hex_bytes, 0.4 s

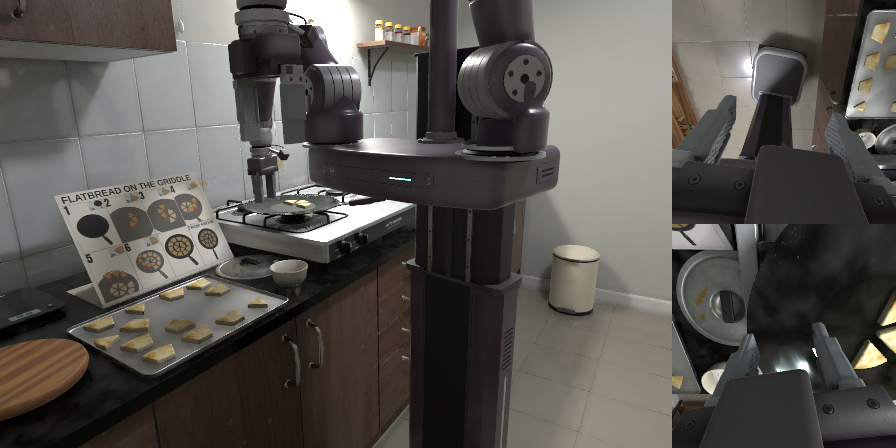R -226 274 1363, 1 100 1, 42 -1 91, 57. L -91 39 632, 0 100 0, -68 0 74, 94. Base. Camera 464, -1 26 97, 100 4 0

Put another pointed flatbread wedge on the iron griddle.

82E3468107E780652F649805800802800800800000800800800
